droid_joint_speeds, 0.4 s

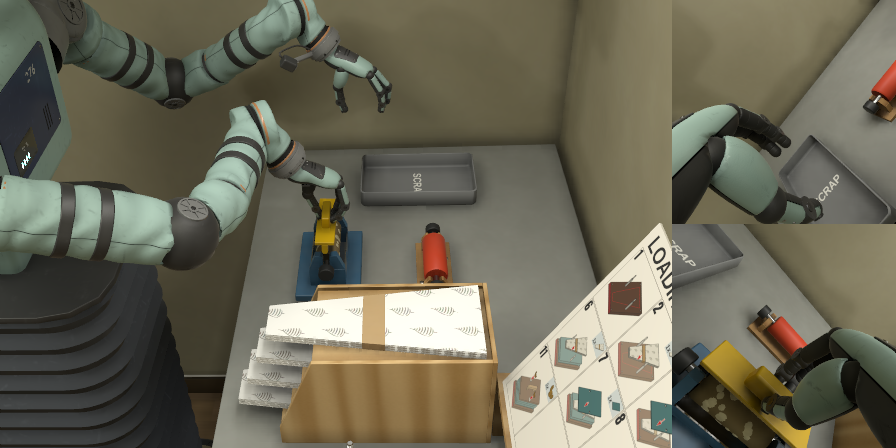R joints 70 0 -73 73 58 -102 119, 454 145 123, 0 0 -100, 100 0 0, 7, tips 13 30 104, 17 50 105, 3 50 105. L joints 23 36 5 107 67 -99 35, 516 336 213, 11 -1 -99, -98 15 -11, 54, tips 13 -6 104, 18 -72 106, 4 -73 105. Torso joints 328. Base. Camera 566 -916 952, -7 78 -63, 100 4 -6

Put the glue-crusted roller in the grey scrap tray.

[0.13, 0.24, 0.25, 0.48, 0.41, -0.53, 0.18, 1.00, -0.007, -0.033, 0.027, 0.002, 0.024, 0.015, 0.000, 0.011, 0.006, -0.01, -0.03, -0.04, 0.05, -0.04, -0.03, 0.07, 0.33, 0.000, 0.000, 0.000, 0.000, 0.000, 0.000, 0.000, 0.000, 0.000, -0.001, 0.000, 0.000, 0.000]
